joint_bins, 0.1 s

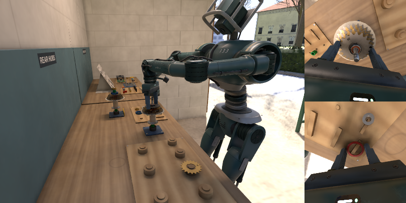R joints 88 76 -116 105 82 -64 -14, 383 -405 19, 0 0 -100, 71 -71 1, 50. L joints 87 6 -89 76 88 -94 29, 473 -21 150, -4 7 -100, 65 76 2, 80. Torso joints 466. Base. Camera 682 865 453, -22 -93 -30, -97 24 -2

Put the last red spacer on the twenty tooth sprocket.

128 128 128 129 128 128 128 36 129 132 126 134 129 134 130 162 128 128 128 128
